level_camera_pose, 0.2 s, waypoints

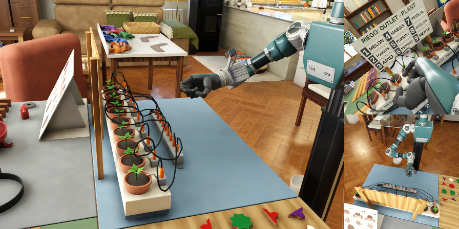R 80 367 956, -45 35 -82, -88 -4 47, 17, tips 17 25 106, 17 69 108, 7 44 74, -10 40 66, -21 39 59. Base. Camera 1414, 2 42 91, 100 -5 0
R520592489455535418412496547017t500500500i500500500m500500500r500500500l500500500 B500500500

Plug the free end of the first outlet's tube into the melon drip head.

R535588495455536418412497547017t500500501i501500500
